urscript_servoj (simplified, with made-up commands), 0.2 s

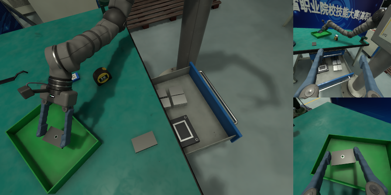R joints 25 32 17 77 34 -72 -154, 654 -671 880, 66 -39 -65, -48 -88 3, 79. L joints 36 40 -18 105 -92 106 -87, 445 123 1096, -21 -93 -30, -97 23 0, 124. Camera 850 -355 1351, -52 0 -85, 13 99 -8
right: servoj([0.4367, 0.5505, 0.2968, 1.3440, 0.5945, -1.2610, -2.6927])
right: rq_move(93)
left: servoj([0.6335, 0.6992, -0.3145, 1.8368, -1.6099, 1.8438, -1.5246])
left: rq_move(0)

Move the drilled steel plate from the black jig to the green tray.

right: servoj([0.4223, 0.6197, 0.2483, 1.2805, 0.6867, -1.1761, -2.7142])
right: rq_move(114)
left: servoj([0.6342, 0.6994, -0.3152, 1.8361, -1.6097, 1.8448, -1.5256])
